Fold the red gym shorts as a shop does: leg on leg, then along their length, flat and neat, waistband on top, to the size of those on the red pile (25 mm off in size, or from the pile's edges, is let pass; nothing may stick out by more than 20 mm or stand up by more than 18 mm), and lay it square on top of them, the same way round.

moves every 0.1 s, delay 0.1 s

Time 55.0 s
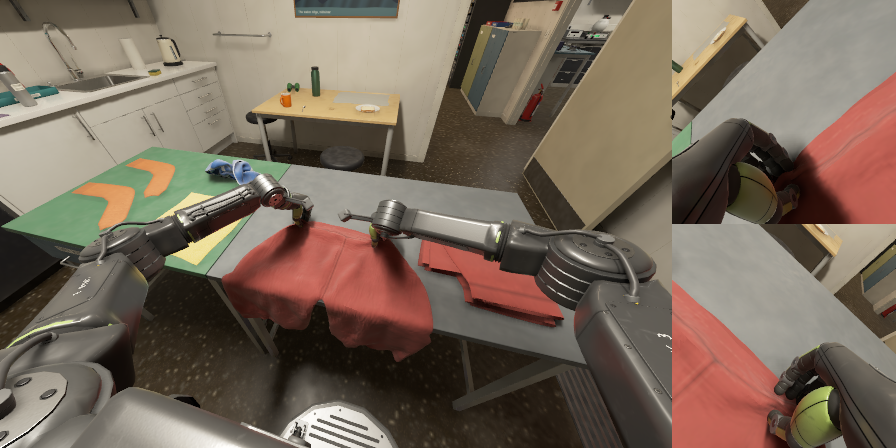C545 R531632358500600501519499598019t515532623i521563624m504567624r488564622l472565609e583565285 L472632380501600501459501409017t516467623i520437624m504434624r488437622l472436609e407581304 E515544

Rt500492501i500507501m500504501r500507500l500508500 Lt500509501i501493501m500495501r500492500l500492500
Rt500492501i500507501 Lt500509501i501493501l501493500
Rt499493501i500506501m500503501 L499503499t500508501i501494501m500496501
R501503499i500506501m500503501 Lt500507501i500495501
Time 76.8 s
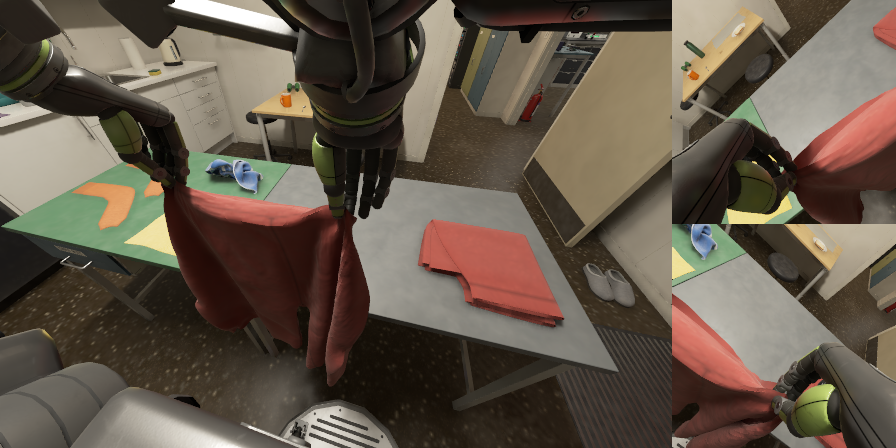C545 R501547294499600490517510598000t518547621i521560627m505553624r487550622l473552609e574497262 L440547311496599491465490407000t518453621i523441626m503448623r488450622l472448609e376543273 E515544

R502531502497500501500 L502531502498500501500
R502531501497500500500 L501530502498500501500
R502531502497500500500 L501531502498500501500
R502531502498500501500 L502531502498500501500
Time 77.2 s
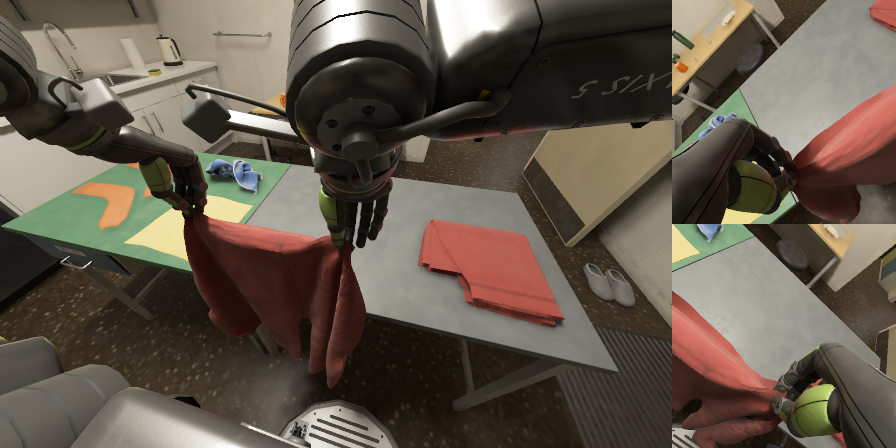C545 R502562295498599485516515598000t518547621i521560627m505553624r487550622l473552609e575502266 L440562312495599486465485407000t518453621i523441626m503448623r488450622l472448609e374549269 E515544

R502531502498500501500 L502531503497500501500
R502531503497500500500 L502530503
R502531504497500500500e496513511 L502530503498500501500
R502531504e497512510 L502530504
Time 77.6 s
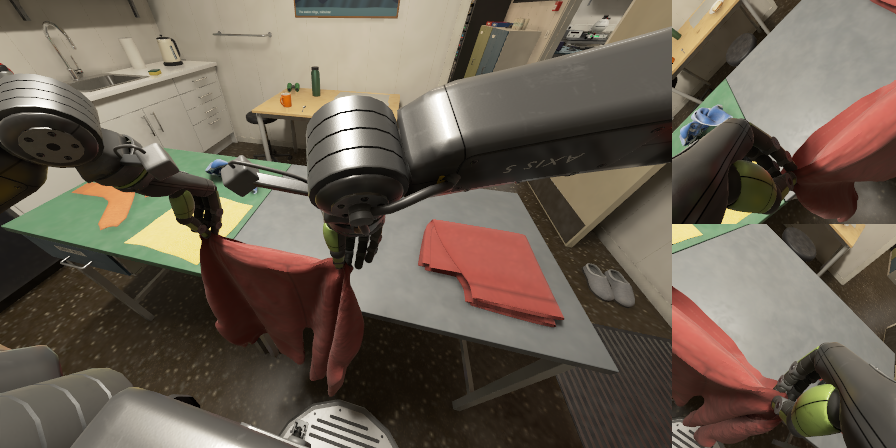C545 R502576296497598481516519597000t518547621i521560627m505553624r487550622l473552609e574509272 L441577314494598483465482408000t518453621i523441626m503448623r488450622l472448609e373553266 E515544

R503531504e497513511 L503530504
R503530505e496514511 L503530505
R503530506e495515510 L502530506
R503530507501500500500e495515510 L502530507
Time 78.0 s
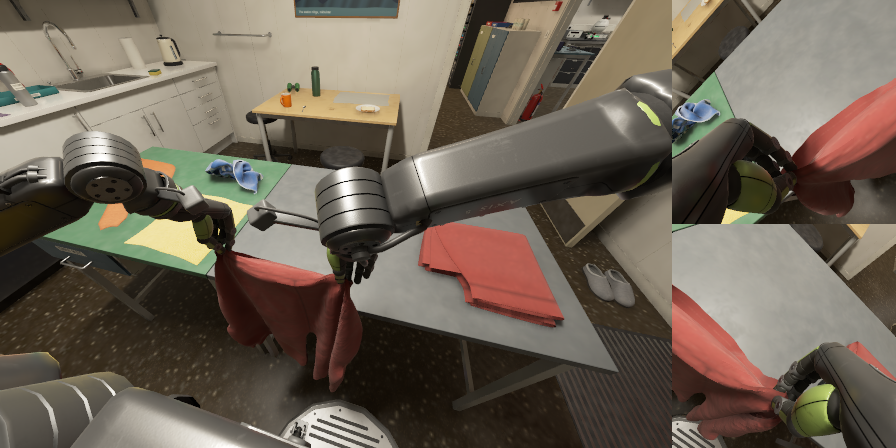C545 R503591299497598480516521597000t518547621i521560627m505553624r487550622l473552609e573515277 L441591316493598481465480408000t518453621i523441626m503448623r488450622l472448609e372555264 E515544

R503530508502500500500 L503529508502500499500
R503529508 L504529509
R504528508 L504527509
R504521507501500500500 L503520507501500500500
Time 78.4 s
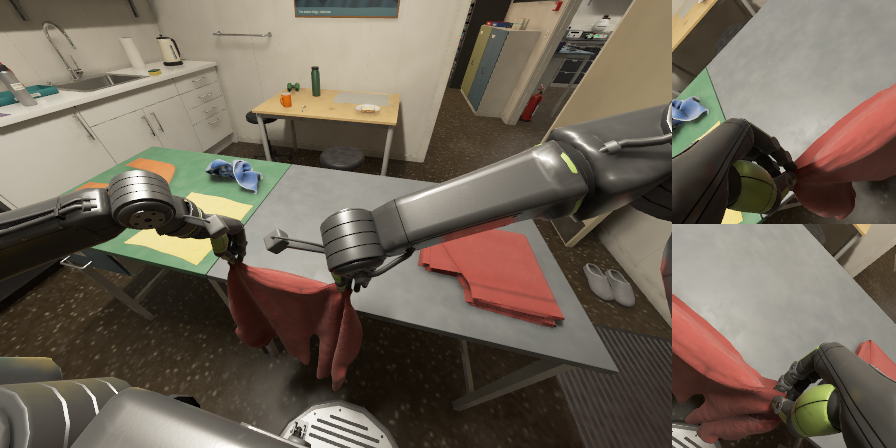C545 R504603302497598481516519597000t518547621i521560627m505553624r487550622l473552609e572522281 L442603319494598482465481408000t518453621i523441626m503448623r488450622l472448609e372556265 E515544

R502512504 L502512503
R501504501 L501504500
L500500499501500500500
hold
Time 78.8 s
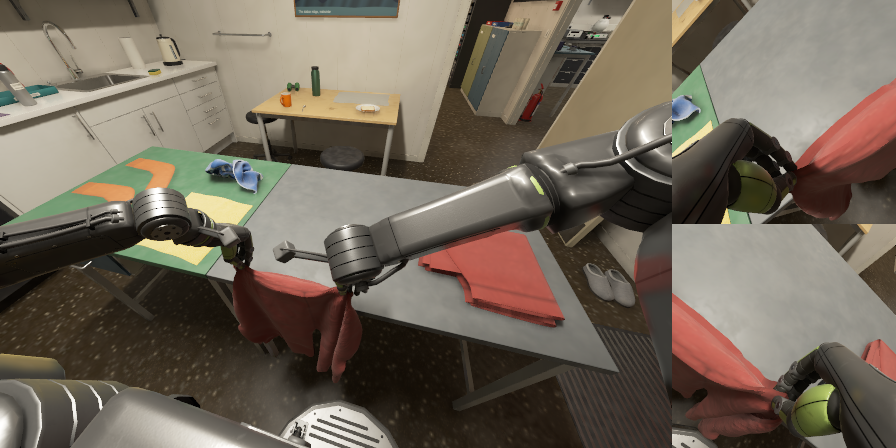C545 R505612305497598482516518597000t518547621i521560627m505553624r487550622l473552609e571526283 L443612322494598483465482408000t518453621i523441626m503448623r488450622l472448609e373556266 E515544

hold
hold
L501498499
R501498500
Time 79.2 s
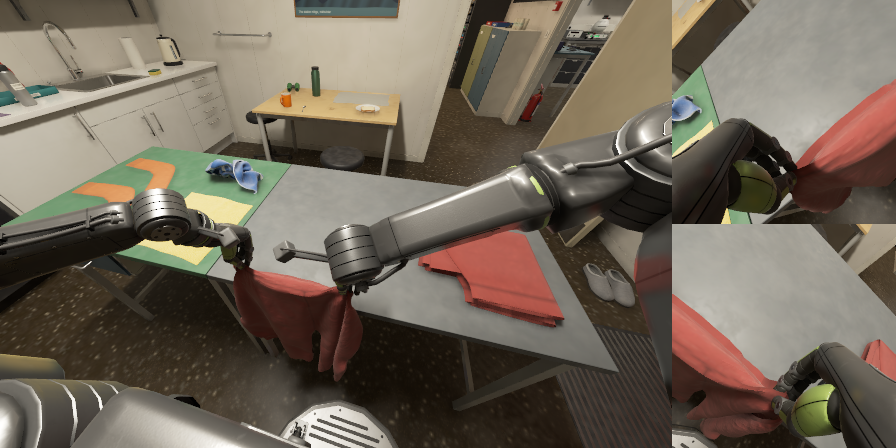C545 R505612305497598482516518597000t518547621i521560627m505553624r487550622l473552609e571526283 L443612322494598484465482408000t518453621i523441626m503448623r488450622l472448609e373556266 E515544

hold
hold
R500499499
hold
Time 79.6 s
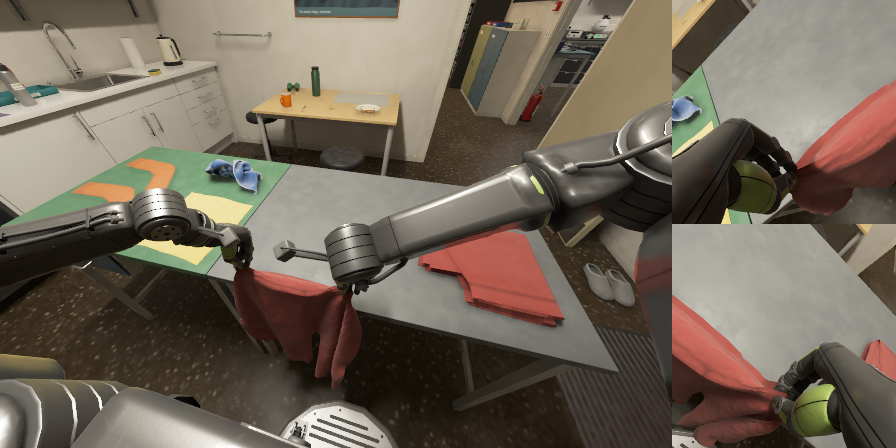C545 R505612305497598482516518597000t518547621i521560627m505553624r487550622l473552609e571526283 L443612322494598484465483408000t518453621i523441626m503448623r488450622l472448609e373556266 E515544

hold
hold
R502504500501500500500 L501504501
R502509503502500500500 L502509503501499499500
